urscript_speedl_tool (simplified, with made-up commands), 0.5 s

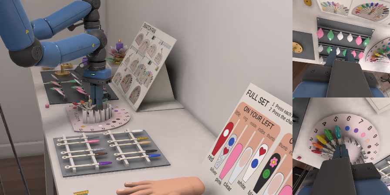R -169 553 1670, 0 100 0, 90 0 -44, 7. L -214 460 1962, 1 100 0, 27 0 -96, 31. Base. Camera 594, 0 31 95, 100 -1 0

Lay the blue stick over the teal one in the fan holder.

right: speedl(in_tool([0.000, 0.000, -0.002, 0.00, 0.00, 0.00]), a=5)
right: rq_move(201)
left: speedl(in_tool([0.000, 0.000, 0.000, 0.00, 0.00, 0.00]), a=5)
left: rq_move(171)
set_base([0.000, 0.000, 0.000])
